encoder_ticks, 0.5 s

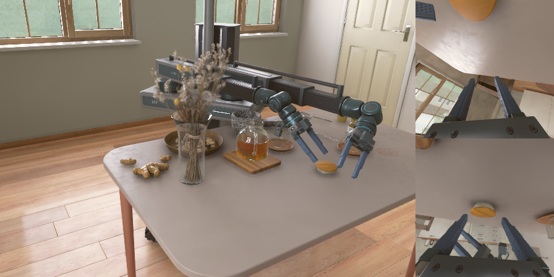R joints -63 139 175 11 -43 -15, 433 635 52, 22 71 -67, -96 29 -1, 80. L joints 62 150 140 55 -78 -43, 565 734 78, 81 -20 -56, -16 84 -53, 46. Torso joints 473. Camera 1654 698 584, -86 -35 -38, -38 92 2
1336,139,175,2175,1562,1872,80,2754,150,140,2677,1157,1560,46,473

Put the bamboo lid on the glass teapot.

1335,151,187,2166,1528,1878,80,2754,150,140,2677,1157,1561,46,473
